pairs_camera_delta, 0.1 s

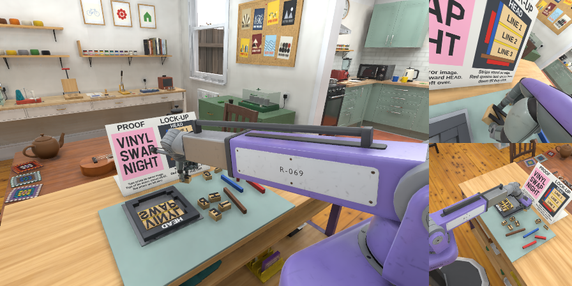R -120 135 909, -1 92 39, 28 -37 88, 9, tips 15 26 121, 15 67 123, 7 33 73, -8 29 67, -17 31 59. Base. Camera 550, 1 -92 -38

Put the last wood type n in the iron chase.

position x=-48 y=+18 z=-43 rotation rx=-0.6 ry=+11.5 rz=+5.0 grip=-9 thumb thumb_x=+1 thumb_y=+6 thumb_z=-1 index index_x=+1 index_y=-7 index_z=-1 middle middle_x=+0 middle_y=+0 middle_z=+0 ring ring_x=+0 ring_y=+0 ring_z=-1 little little_x=+1 little_y=+0 little_z=+1 | base forward=+0 left=+0 turn_left=+0.0
